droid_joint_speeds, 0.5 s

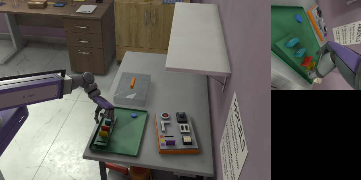R joints -51 74 29 -48 -78 56, 464 293 72, -2 -50 -87, 100 -5 0, 37, tips 15 9 122, 15 86 123, 6 36 87, -9 31 79, -18 32 70. Torso joints 650. Base. Camera 752 -658 997, -12 80 -59, 99 15 0

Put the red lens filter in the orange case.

[0.01, -0.07, 0.017, -0.01, 0.04, 0.06, 0.67, 0.000, 0.010, 0.000, 0.000, -0.012, -0.001, 0.000, 0.000, 0.000, 0.000, 0.000, 0.000, 0.000, 0.000, 0.000, 0.000, 0.000, 0.000, 0.000]
